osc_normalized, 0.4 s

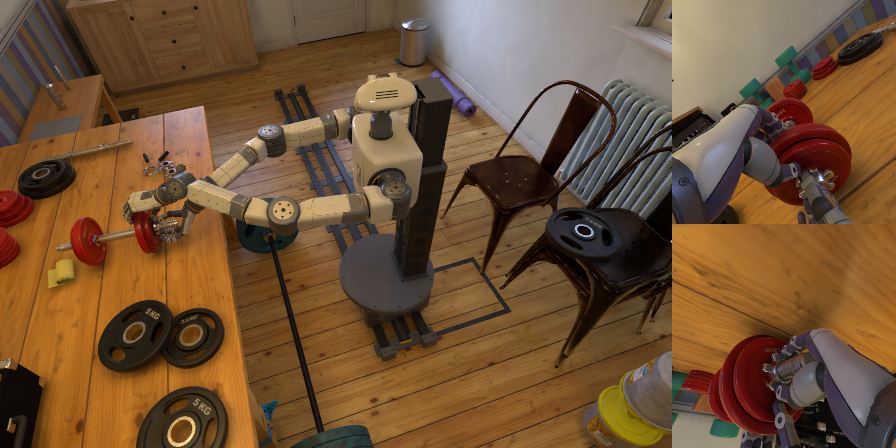R 835 43 856, 100 3 -1, -1 20 -98, 39, tips 9 26 123, 22 74 125, 4 86 125, -12 76 121, -28 78 109. L 868 48 918, 44 -8 -90, -89 12 -44, 38, tips 16 -18 124, 21 -73 125, 4 -70 125, -12 -68 122, -28 -67 109. Base. Camera 375 1038 1806, -10 -66 -74, -98 20 -6

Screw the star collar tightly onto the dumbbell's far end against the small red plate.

[-0.005, -0.002, -0.007, 0.240, 0.004, -0.003, 0.51, 0.021, 0.006, -0.002, -0.003, 0.008, 0.001, 0.000, 0.000, 0.000, 0.000, 0.000, 0.000, 0.000, 0.000, 0.000, -0.079, -0.008, 0.002, 0.000, 0.000, 0.000, 0.53, 0.020, -0.012, -0.008, -0.004, -0.006, 0.002, -0.003, -0.019, 0.022, -0.002, -0.013, 0.004, 0.000, 0.000, 0.000, 0.000, -0.001, -0.001]
